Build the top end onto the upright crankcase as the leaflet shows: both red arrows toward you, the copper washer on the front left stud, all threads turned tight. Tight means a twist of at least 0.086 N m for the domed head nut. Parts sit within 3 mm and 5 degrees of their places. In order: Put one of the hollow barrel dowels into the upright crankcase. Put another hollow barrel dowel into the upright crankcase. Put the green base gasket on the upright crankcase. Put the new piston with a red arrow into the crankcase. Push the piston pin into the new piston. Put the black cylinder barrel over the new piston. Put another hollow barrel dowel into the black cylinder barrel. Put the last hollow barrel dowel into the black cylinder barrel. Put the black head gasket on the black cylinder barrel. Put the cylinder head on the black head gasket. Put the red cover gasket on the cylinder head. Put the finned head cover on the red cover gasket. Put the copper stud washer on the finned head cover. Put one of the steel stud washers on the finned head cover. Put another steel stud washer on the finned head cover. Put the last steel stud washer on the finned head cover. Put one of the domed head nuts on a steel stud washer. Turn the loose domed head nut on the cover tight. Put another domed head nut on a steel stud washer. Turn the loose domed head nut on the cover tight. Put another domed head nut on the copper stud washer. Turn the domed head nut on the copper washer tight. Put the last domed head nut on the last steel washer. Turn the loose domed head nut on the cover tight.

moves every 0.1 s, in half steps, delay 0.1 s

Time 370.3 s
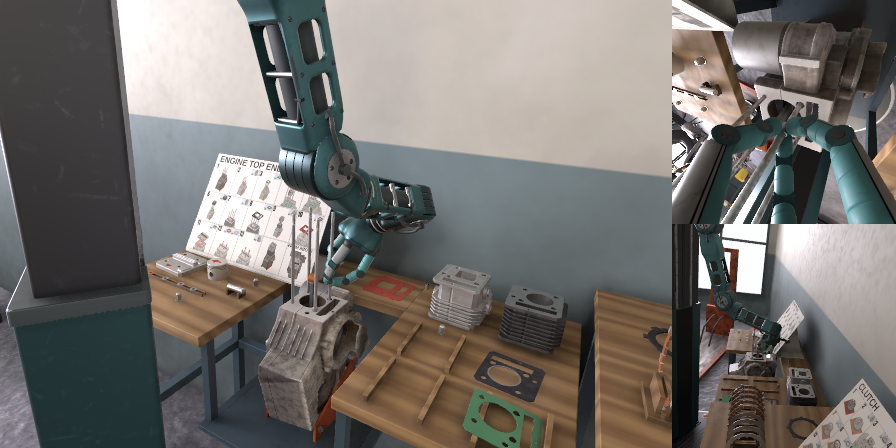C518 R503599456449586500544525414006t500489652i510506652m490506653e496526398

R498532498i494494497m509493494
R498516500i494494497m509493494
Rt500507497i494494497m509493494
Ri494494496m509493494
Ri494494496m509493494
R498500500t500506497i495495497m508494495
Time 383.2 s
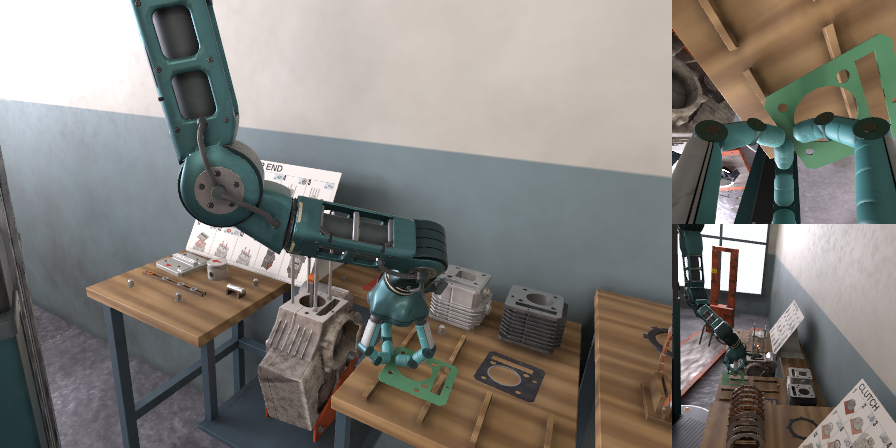C518 R527607400495600502506503400008t500492636i517510636m493504636e468528372

hold
hold
hold
hold
R500500500
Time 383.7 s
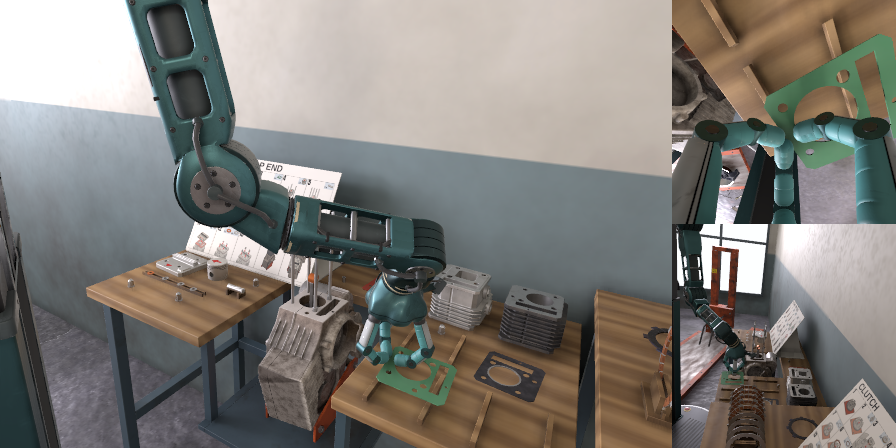C518 R526607400495600502506503400008t500492636i517510636m493504636e468528372

R496502500
R494508506500502498500
R490518514498504496500
R490528520498506496500
R488534518498506494500
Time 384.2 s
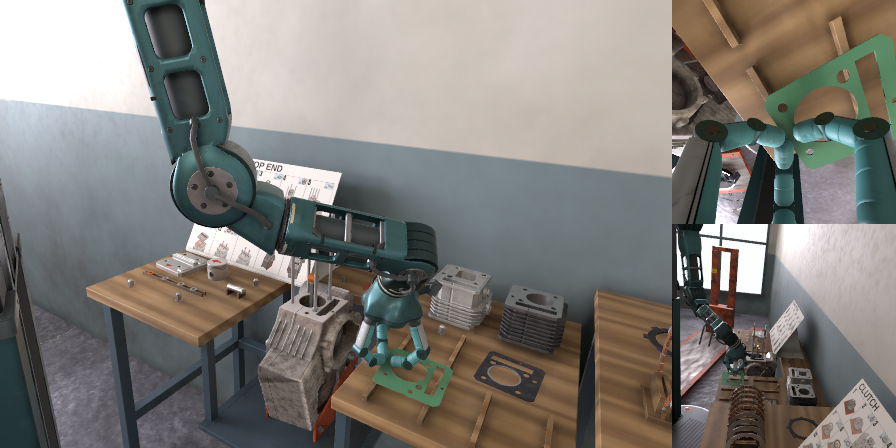C518 R525609402497600501505502400008t500492636i517510636m493504636e467528372

R488534516498506494500
R490530510498506496500
R494522504
R498512502
hold
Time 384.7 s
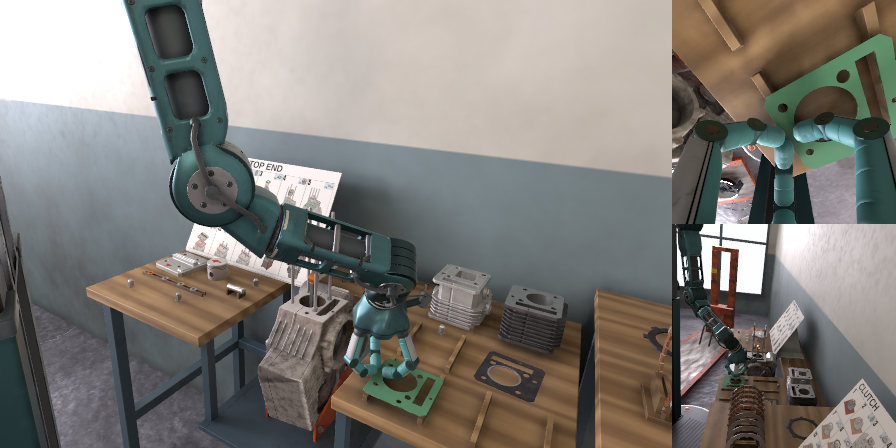C518 R523617405500600500500500400008t500492636i517510636m493504636e466528373

hold
hold
hold
R500500498
Rt500497499i498499498m499500498
Rt500490501i501501500m492505500
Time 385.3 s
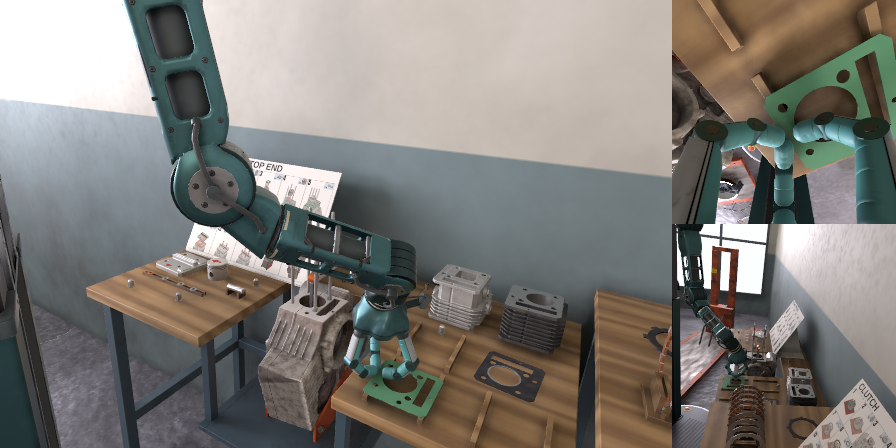C518 R523617405500600500500500400008t500492636i517510636m493504636e466528373

Rt500485502i503502500m488507500
Rt500488501i504502501m488507501
Rt500494500m493504501
Rt500499499
hold
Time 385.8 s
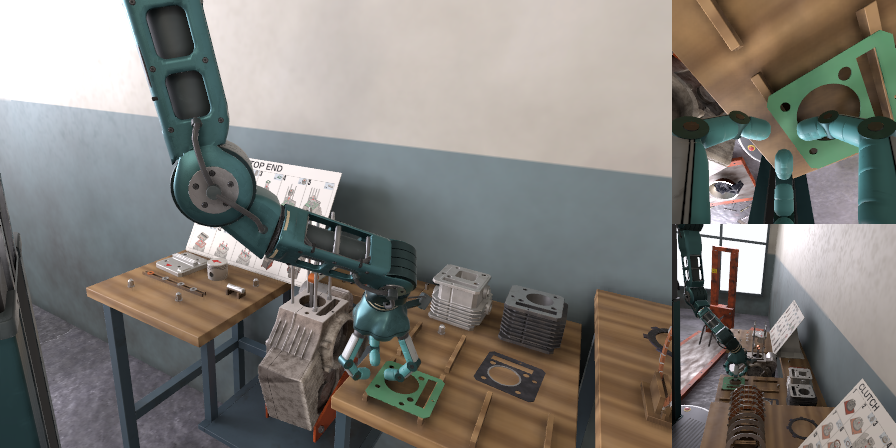C518 R523617405500600500500500400030t500477637i520512636m480512637e466528373

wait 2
R500498500
R500492500
R500482500
R500466500
R500454500i499500500
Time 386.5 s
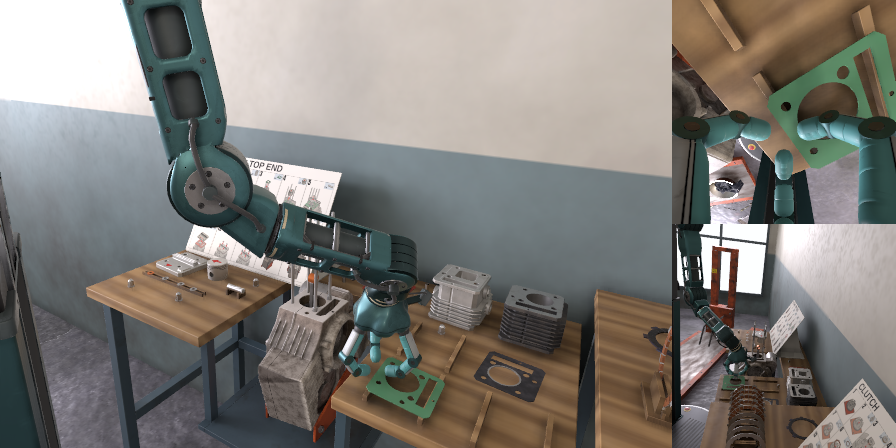C518 R523614405500600500500500400030t500477636i520512637m480512637e465528373

R500456500
R498466500
hold
hold
R502500500
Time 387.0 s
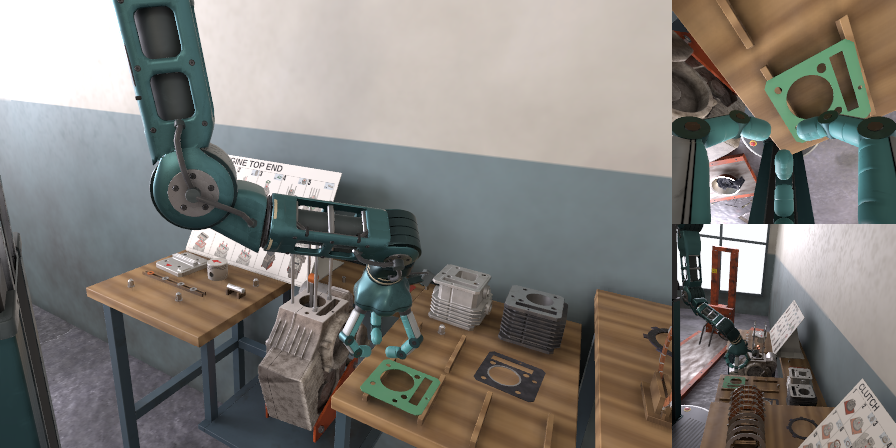C518 R523606405500600500500500400030t500477636i520511636m480512637e461529372

hold
R502498498t500499500i501501500
R510498488500506500500
R519498474500512500500
R533496451500520500500t500499500
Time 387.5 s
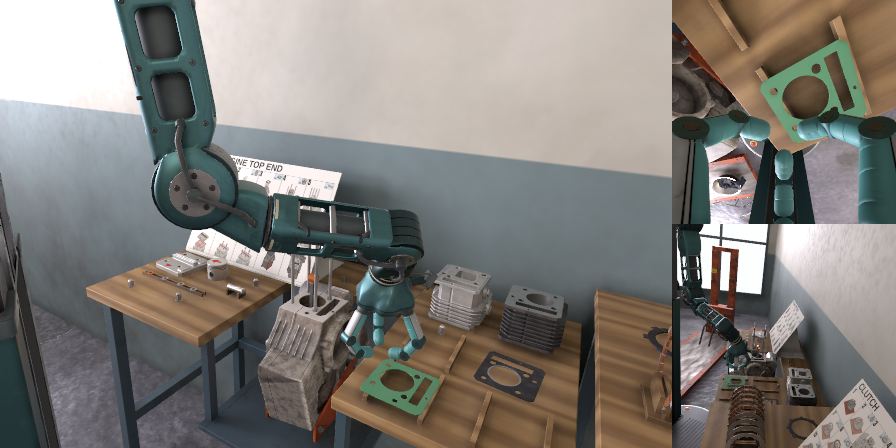C518 R524606403500600500497500400031t500476636i521512637m480512637e462529372

R541494435500526500500
R542494425500530500500
R534496429498528500500
R525496445498522500500
R515498466498514500500
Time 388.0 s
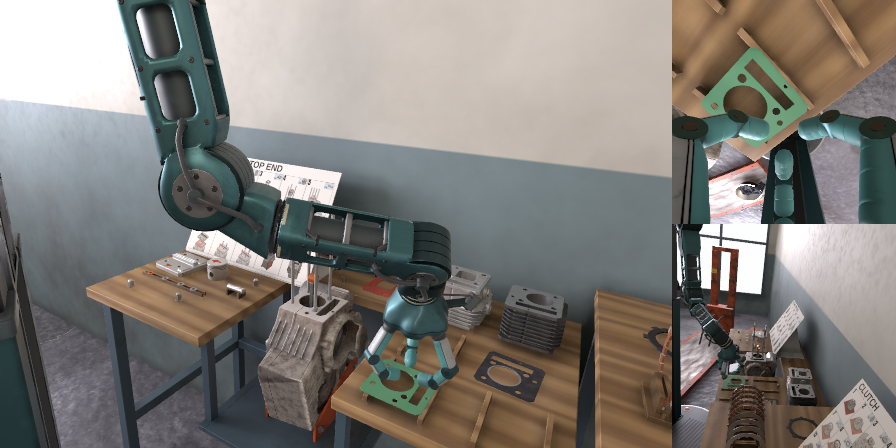C518 R534605386500600500475500403031t500476636i521512637m480512637e466528370

hold
hold
hold
R500510500
R500522500
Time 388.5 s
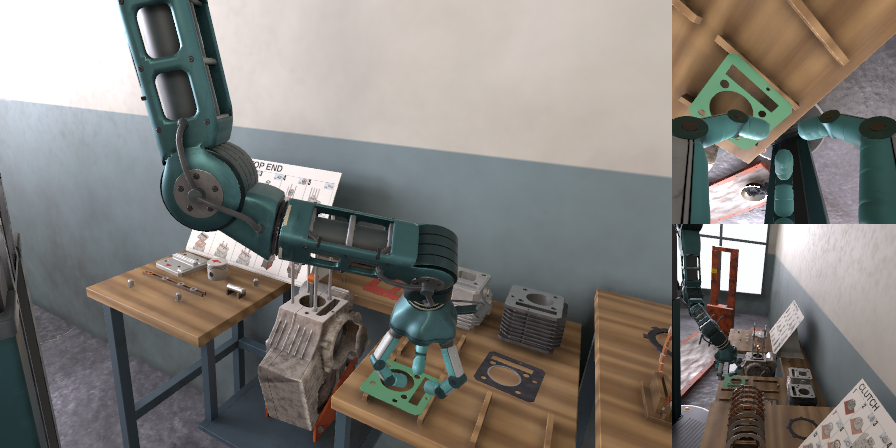C518 R535605383500600500471500404031t500476636i521512637m480512637e467528369

R500538500
R500546500
R500546500502500498500
R500538500
R500526500
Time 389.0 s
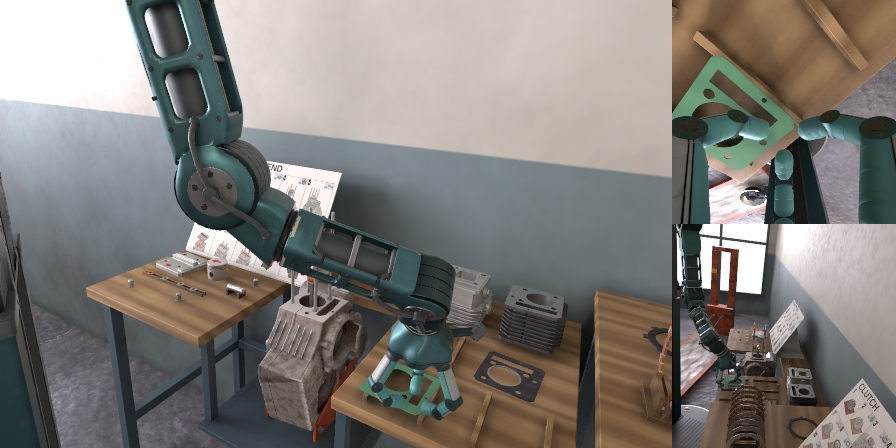C518 R535615383500600500471500404031t500476636i521512637m480512637e470527369

R500514500
R500506500
R500502500
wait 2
Rt500505500i496498501m504497500
hold
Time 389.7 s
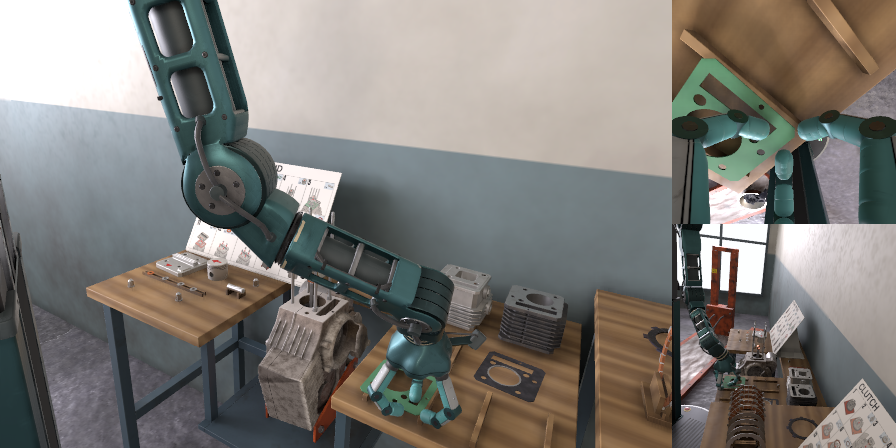C518 R535618383501600500471501404031t500476636i520512636m480512637e472527369

Rt500505500i496498500m505497499
Rt500504500i496498500m505497500
Rt500503500i496498500
Rt500498500i500500501m504497500
Rm505497500
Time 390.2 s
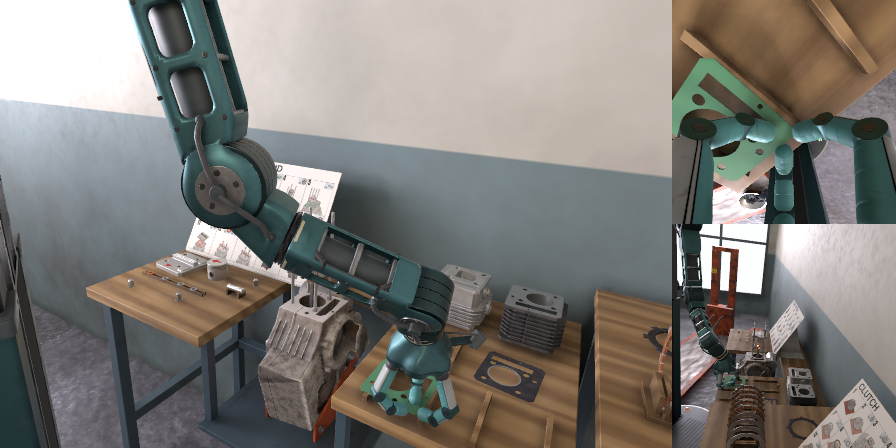C518 R535617383501600500471501404019t500482637i516509637m486508637e472527369

Ri501501500
Rm505497499
Rm505497499
hold
Rm505497499
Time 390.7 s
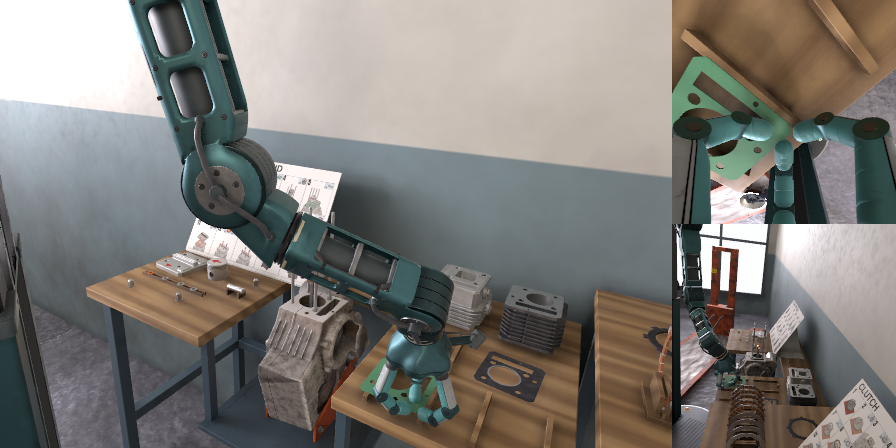C518 R535617383501600500471501404018t500478637i517510636m491505637e472527369

Rm505497499
Rt500504498i497499498m503498497
Rt500506497i495497497m505497495
Rm505497496
Rm505497496
Ri499500500
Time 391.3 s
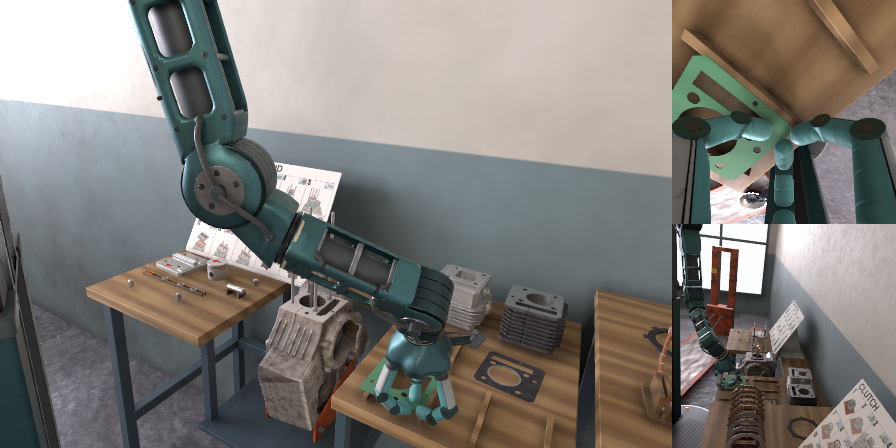C518 R535617383501600501471501404015t500478637i513507634m492505637e472527369

hold
R500498500
R500490500
R502478500
R500468500
R500458500
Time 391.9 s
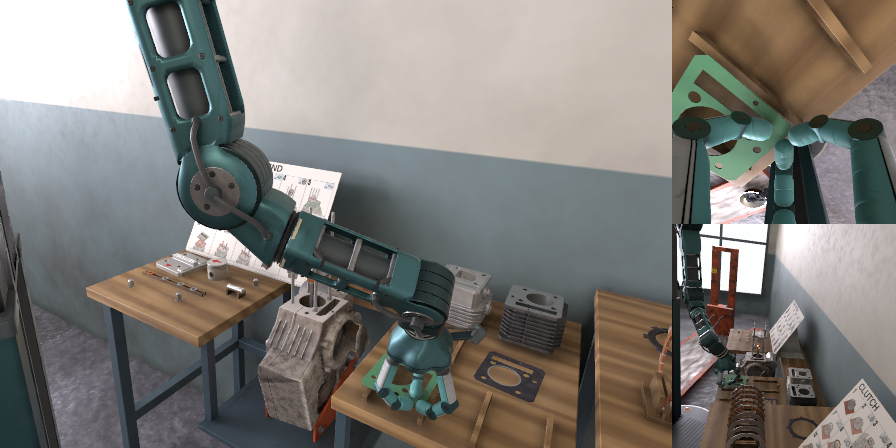C518 R535614383501600500471501404014t500478637i512507634m492505637e471527369

R500458500
R500466500
R500480500
R500490500
hold
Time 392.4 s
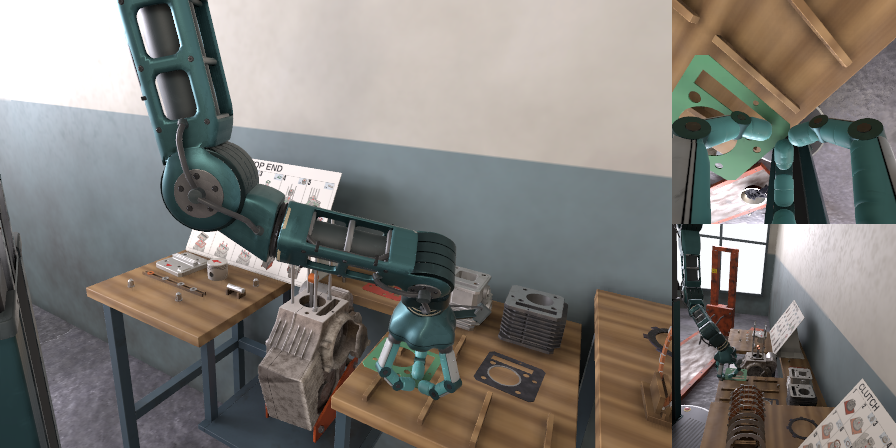C518 R535606383501600500471501404014t500478637i512507634m492505637e467528369

hold
hold
B495500504
B483500517
B468499534
B457498548
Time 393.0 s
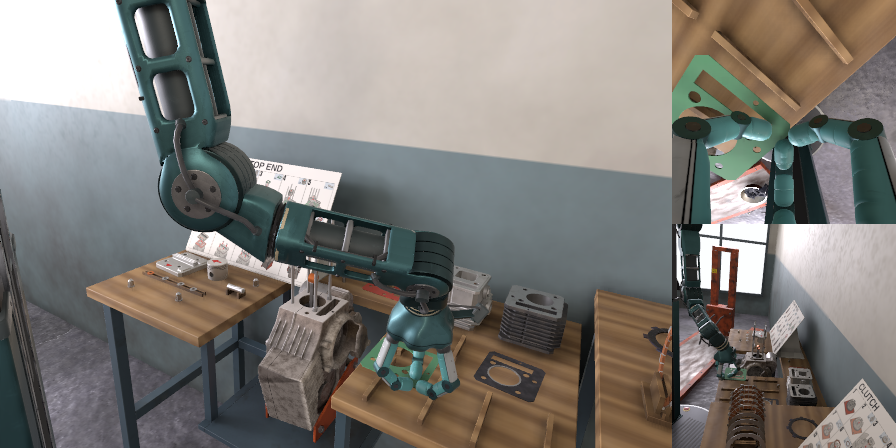C518 R533607383500600500472500404014t500478637i512507634m492505637e464528368

R490496496 B457498547
B467499535
B485499517
R512506504498500502500
hold
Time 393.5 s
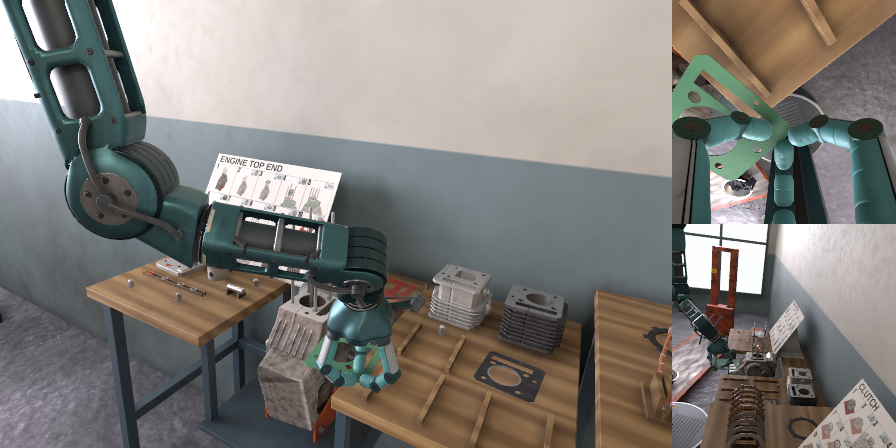C518 R513605384502600501485501401014t500478637i512507634m492505637e449528361

hold
hold
hold
hold
hold
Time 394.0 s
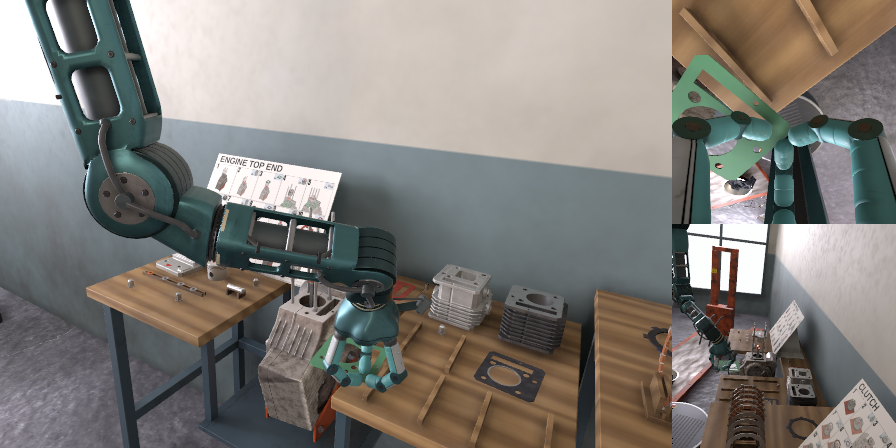C518 R515606385500600500484500401014t500478637i512507634m492505637e450528362

R506502504
hold
hold
R494490502 B500500500
R490480508
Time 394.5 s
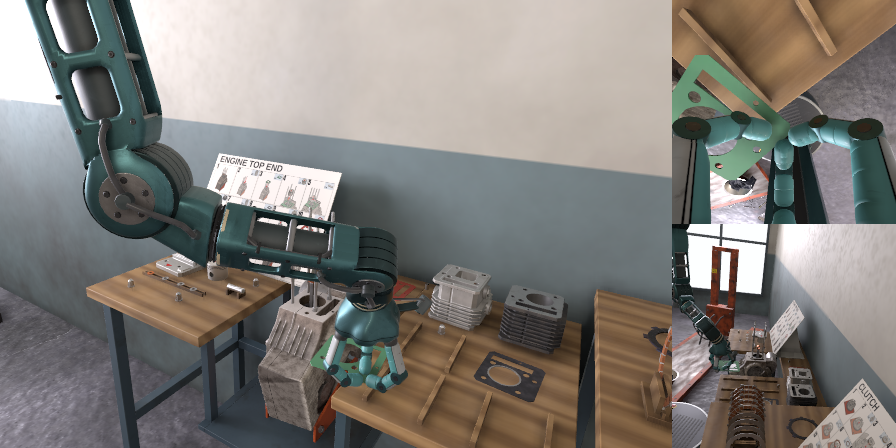C518 R515606385500600500484500401014t500478637i512507634m492505637e450528362

R484466520500502500500
R481452530
R473432543500504500500
R461416549500504500500
R453402551500504498500
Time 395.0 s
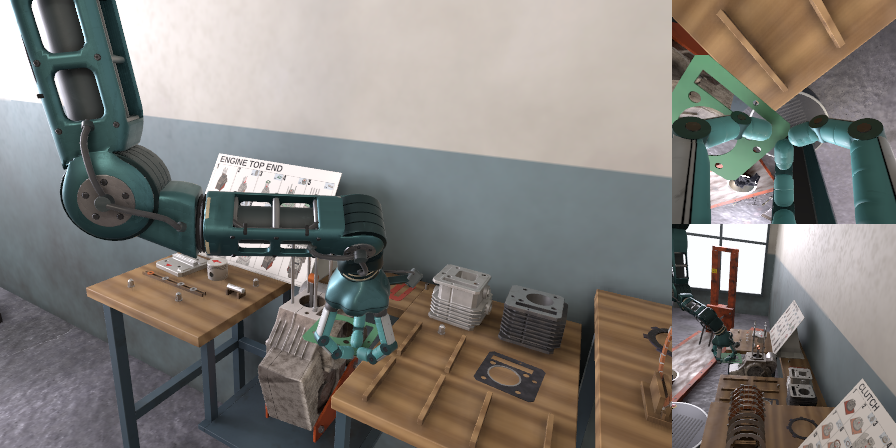C518 R511596391501600500483500402014t500478637i512507634m492505637e443529362

R451394553500506498500
R451394557500506500500
R453398561500506500500
R462410567500506500500
R472424573502508500500
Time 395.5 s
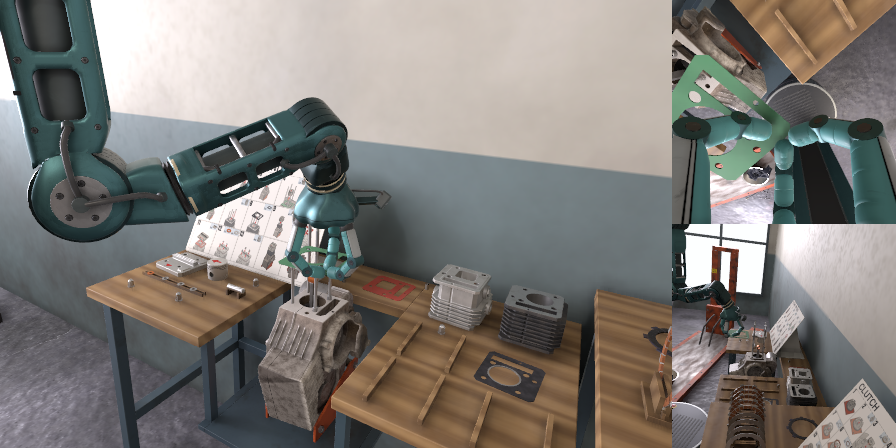C518 R498569405502600499478500402014t500478637i512507634m492505637e436529361

R482448576502508500500
R488468574502506500500
R495488564502504500500
R501500548
R503508528
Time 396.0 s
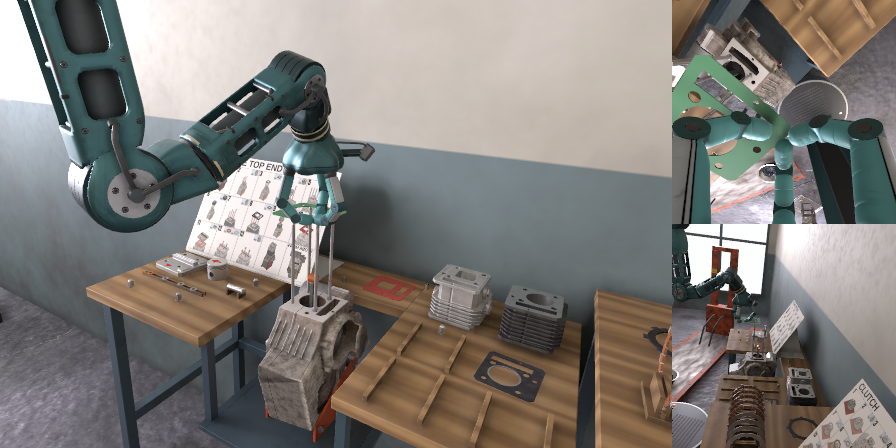C518 R494557424503600500473501404014t500478637i512507634m492505637e443529367

R502508512
R502504504
hold
hold
R502500510
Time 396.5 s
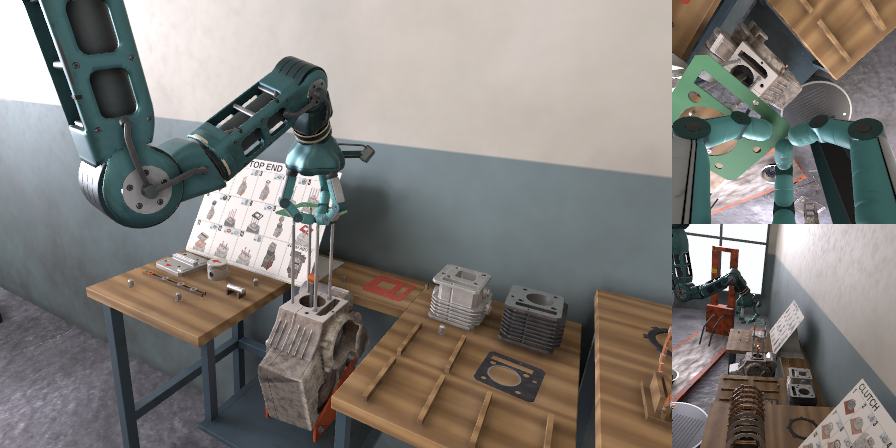C518 R494558428503600500472501404014t500478637i512507634m492505637e444528369

R506502520
R511502530
R513504534
R511508526
R504516512
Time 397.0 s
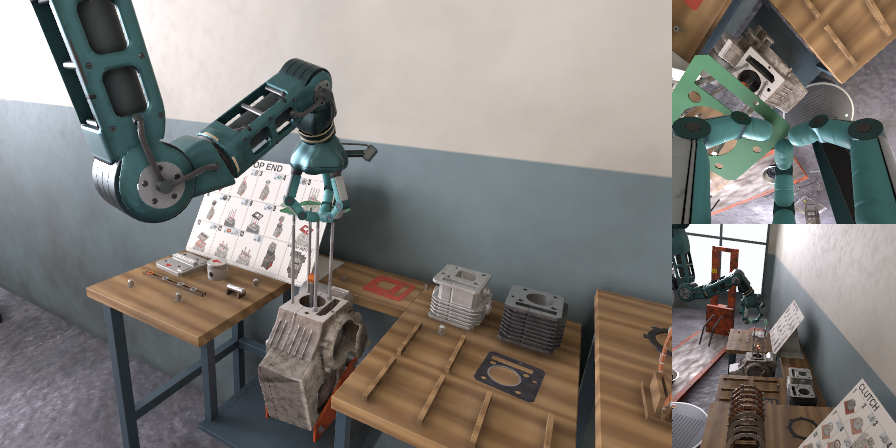C518 R496558433503600500472501404014t500478637i512507634m492505637e447527373

R500520502502500500500
R498522498
R500536498506500502500
R502550500510500502500
R500564500514500504500
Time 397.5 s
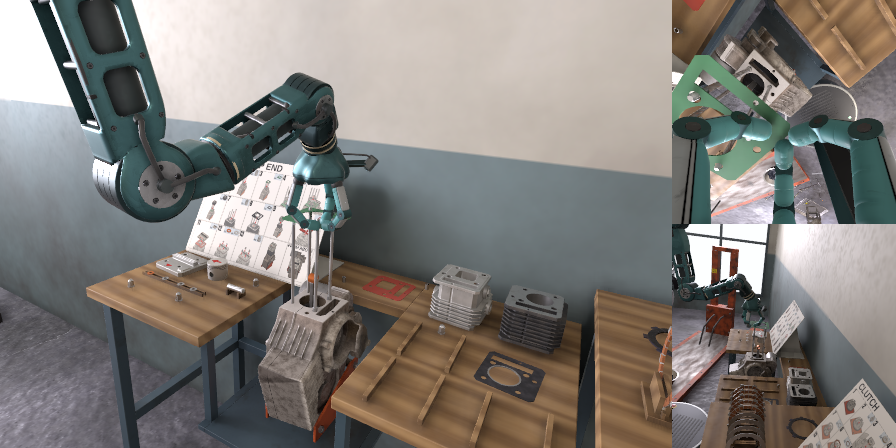C518 R496564435503600502472503404014t500478637i512507634m492505637e446528372

R500572500516500506500
R500578498516500506500
R500578500514500506500
R500580500510500504500
R500582500
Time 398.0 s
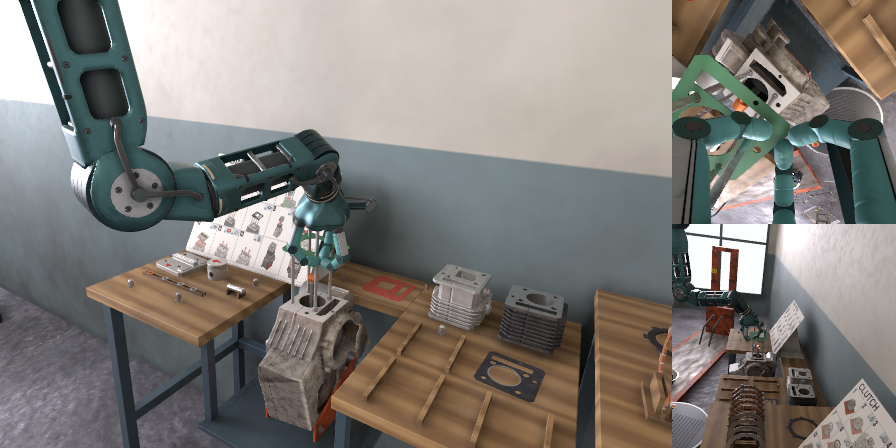C518 R496583435498599515472513405014t500478637i512507634m492505637e443529367

R500584500
R500582500
R500570500
R500554498
R500534500
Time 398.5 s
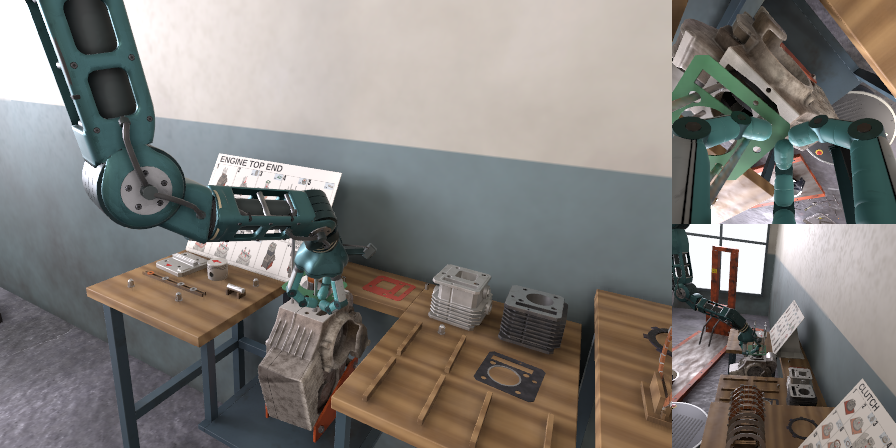C518 R496604435497599516472515405014t500478637i512507634m492505637e445528369

R500518500
R500506502
R500502502
R498500502
hold
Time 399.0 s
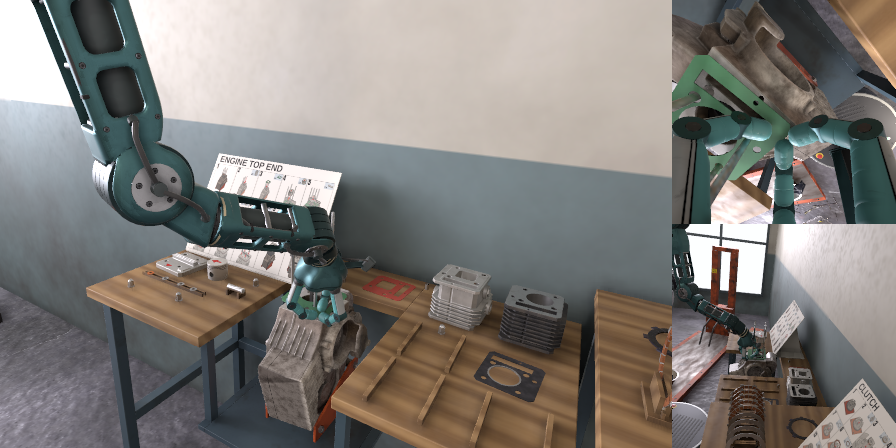C518 R496609435497599517472515405014t500478637i512507634m492505637e447528370

R498502498
R498502496
R500502496
R502502498
R504502500
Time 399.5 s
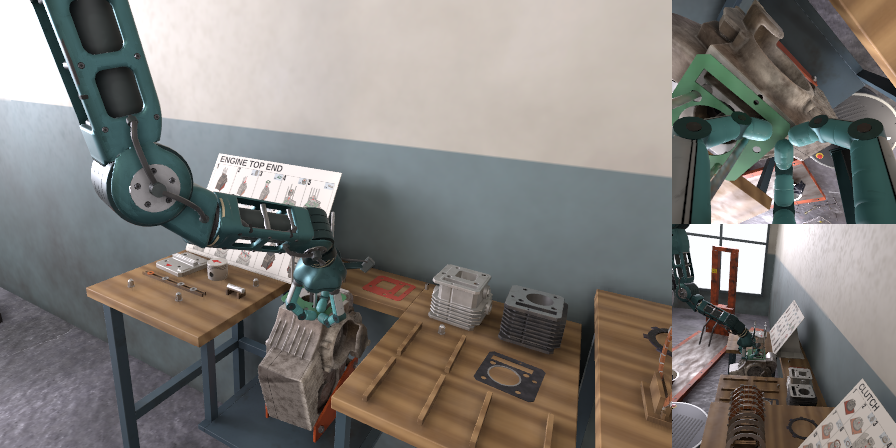C518 R496610435497599517472515405014t500478637i512507634m492505637e447528370

R504502502
R502502504
R498502504
hold
R496500502
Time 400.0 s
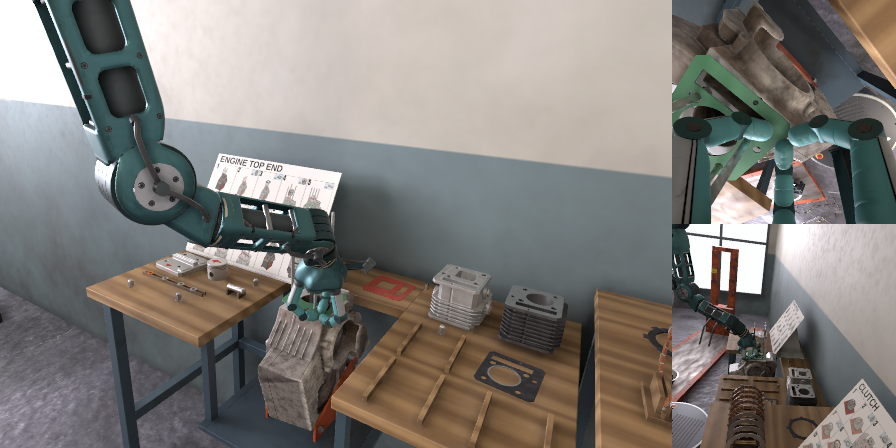C518 R496610435497599517472515405014t500479637i512507634m492505637e447528371

R496500500
R498502498
R500502498
R502502498
hold
